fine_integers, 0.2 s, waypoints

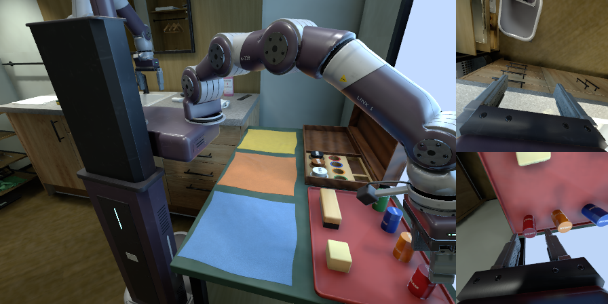R -190 -730 88, 3 -25 -97, 100 10 1, 51. L 305 214 256, -1 0 -100, -10 100 1, 94. Base. Camera -540 -509 431, 82 34 -45, 36 -93 -4
-19027,-72969,8785,19723,21758,-2473,5119,30521,21369,25620,1511,-31300,-81,9390,0,0,0

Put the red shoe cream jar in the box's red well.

-19479,-73230,5339,19727,21729,-2632,5119,30623,21359,25590,1727,-31320,-76,9390,-4,-18,-1
